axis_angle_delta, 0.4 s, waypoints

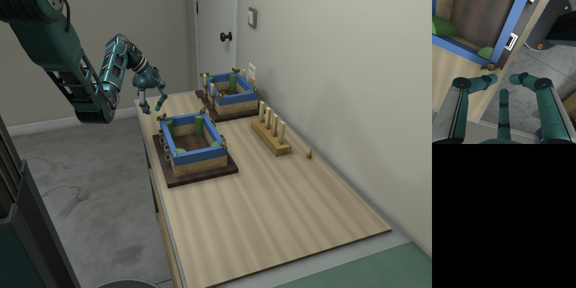R 305 364 164, 0 -1 -100, -100 7 0, 26, tips 0 -22 151, 18 10 150, -18 10 150. Base. Camera 202 -697 709, 26 79 -56, 95 -32 -2

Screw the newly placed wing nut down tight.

position: 1.4 0.1 0.1; rotation: 0.02 -0.01 1.00 18.0; gripper: 1.5; thumb: 0.0 0.6 -0.2; index: -0.8 -0.4 -0.3; middle: 0.9 -0.5 -0.3
